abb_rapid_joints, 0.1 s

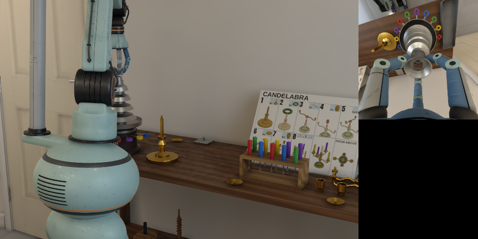R joints -30 7 103 -3 65 -16, 373 214 345, 0 1 -100, 68 73 0, 37, tips 0 -26 146, 23 13 146, -24 13 146. Torso joints 304. Base. Camera -1218 -1047 626, 83 50 -24, 52 -85 0
MoveAbsJ [-30.3,6.8,103.5,-2.6,64.6,-15.5], vmax, fine, tool0;
g_MoveTo 36.7;
Set_thumb [0.0,-26.1,146.3];
Set_index [22.6,12.9,145.6];
Set_middle [-23.6,13.0,146.0];
Set_torso [303.7];
Set_base [0.0,0.0,0.0];

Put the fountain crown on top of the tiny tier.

MoveAbsJ [-30.2,7.5,105.0,-2.7,62.3,-15.6], vmax, fine, tool0;
g_MoveTo 22.2;
Set_thumb [0.0,-16.2,142.8];
Set_index [10.3,6.2,140.1];
Set_middle [-11.1,5.6,141.0];
